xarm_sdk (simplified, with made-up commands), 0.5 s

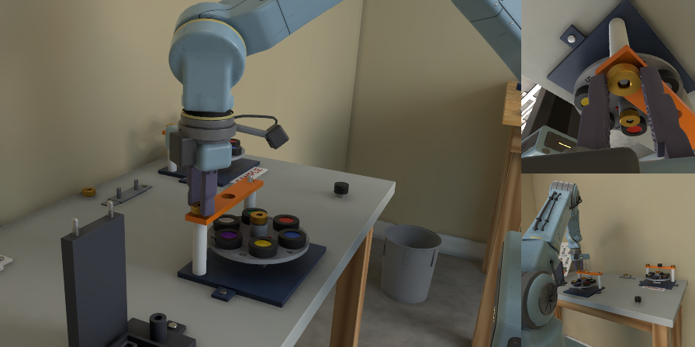R 543 327 111, 1 0 -100, 86 -51 1, 23. Base. Camera 224 867 367, 39 -86 -32, -90 -43 5
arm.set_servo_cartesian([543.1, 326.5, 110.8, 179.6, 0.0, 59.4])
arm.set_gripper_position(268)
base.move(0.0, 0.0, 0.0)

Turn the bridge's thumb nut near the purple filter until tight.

arm.set_servo_cartesian([553.7, 332.8, 110.7, 179.7, -0.7, 0.5])
arm.set_gripper_position(155)
base.move(-0.1, 0.0, 0.0)
